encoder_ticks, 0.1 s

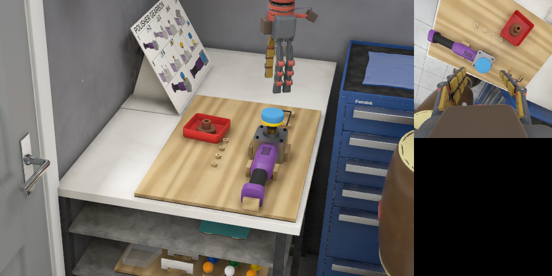R joints 11 -2 25 103 0 53 -37, 504 -87 237, 1 0 -100, 43 -90 0, 86. Torso joints 261. Base. Camera 385 1549 943, 15 -87 -48, -98 -19 2
2170,2026,2332,3220,2053,2656,1632,86,261,0,0,2048

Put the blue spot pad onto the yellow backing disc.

2171,2027,2330,3218,2053,2663,1631,86,261,0,0,2048
